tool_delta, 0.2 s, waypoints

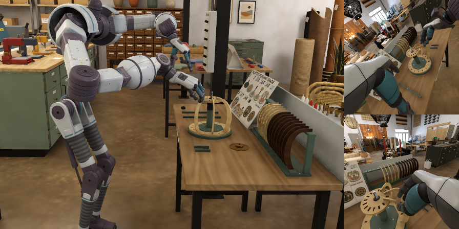R 137 410 1672, 45 82 36, 69 -7 -72, 13, tips 21 41 153, 33 75 155, 8 75 155. L 55 315 2000, 0 100 1, -83 -1 55, 86, tips 21 14 152, 22 -130 153, 9 -54 93. Base. Camera 1437, 1 29 96, 100 -2 0

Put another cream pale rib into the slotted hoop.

R510501473500500500501t500500500i501501500m500500500 L500500501500500500499t500500500i500500500m500500500 B500500500
